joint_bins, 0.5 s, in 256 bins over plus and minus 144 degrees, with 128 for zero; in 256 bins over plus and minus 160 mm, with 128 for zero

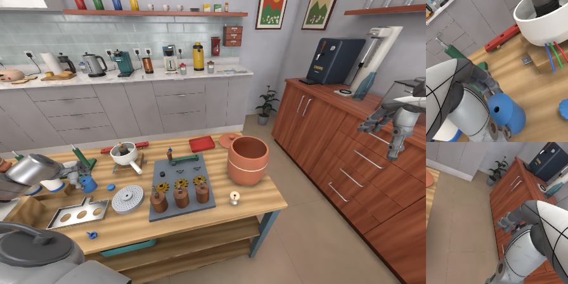R joints 66 76 -28 109 -103 94 -137, 567 -290 372, 0 0 -100, 100 0 0, 104, tips 9 -10 133, 25 112 135, 7 113 135, -11 113 131. L joints 32 117 -98 108 -11 -16 143, 351 709 59, 0 0 -100, -76 -65 0, 50, tips 13 -17 134, 26 -83 135, 7 -85 135, -11 -47 60. Torso joints 680. Base. Head 18 38. Camera 136 28 611, 75 24 -62, 31 -95 0

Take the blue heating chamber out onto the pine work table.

128 128 128 128 128 128 128 255 128 128 128 128 128 128 128 128 128 128 128 128 128 128 128 128 127 128 129 90 127 141 131 129 121 129 129 121 130 128 128 128 128 128 128 128 128 128
